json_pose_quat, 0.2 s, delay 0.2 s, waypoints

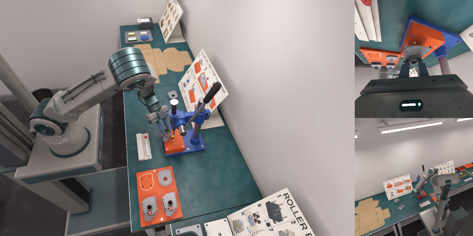R 483 20 113, 30 -58 -75, 89 45 1, 22. Camera 397 -526 888, 16 62 -77, 98 -22 2
{"arm": {"position": [0.483, 0.020, 0.113], "rotation": [0.301, 0.492, 0.797, -0.180], "gripper": 0.022}}

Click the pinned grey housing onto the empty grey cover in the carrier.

{"arm": {"position": [0.421, -0.046, 0.121], "rotation": [0.294, 0.489, 0.801, -0.181], "gripper": 0.000}}
